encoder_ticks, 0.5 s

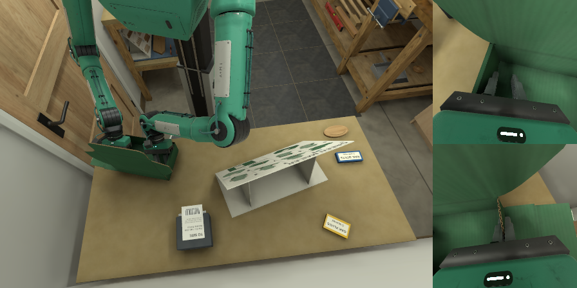R joints 4 28 -47 102 -1 -57 44, 476 -139 18, 55 11 -83, 19 -98 0, 2. L joints 48 14 -112 94 10 -94 115, 441 60 22, 59 31 -75, 25 -95 -19, 30. Torso joints 925. Base. Camera 668 437 876, -42 -20 -89, -33 94 -6
2091,2366,1516,3212,2034,1394,2546,2,2591,2210,770,3115,2163,980,3354,30,925,0,0,2048

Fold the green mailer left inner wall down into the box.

2089,2364,1517,3204,2030,1394,2550,1,2600,2223,818,3118,2265,1022,3300,32,923,0,0,2048
